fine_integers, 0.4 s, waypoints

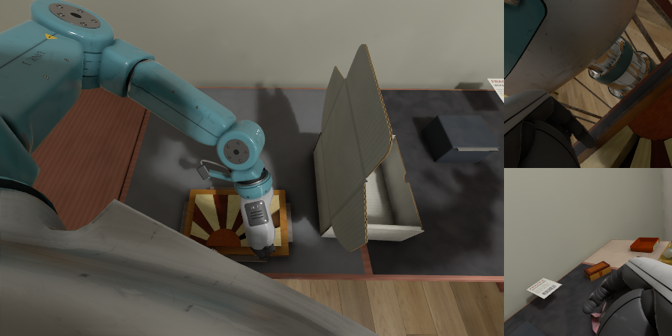R 520 -421 222, 58 58 -57, 71 -71 0, 24, tips 15 19 124, 15 74 125, 6 44 74. L 249 60 35, 9 -18 -98, 82 58 -3, 19, tips 15 -24 124, 15 -71 126, 7 -44 68. Base. Head 26 60. Camera 128 29 547, 45 22 -87, 44 -90 0
51993,-42109,22173,-23186,-9595,-12092,2449,1472,1950,12405,1539,7409,12503,638,4387,7423,24888,6017,3509,13617,26461,-1729,1878,1463,-2362,12403,1528,-7106,12597,656,-4373,6808,0,0,0,4514,10514

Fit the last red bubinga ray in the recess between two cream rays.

51990,-42108,22191,-23214,-9576,-12156,2426,1481,1927,12406,1536,7428,12505,632,4397,7355,25155,6073,6903,11831,27458,-1328,1885,1463,-2262,12403,1527,-7124,12500,656,-4373,7208,-6,14,0,4499,10516
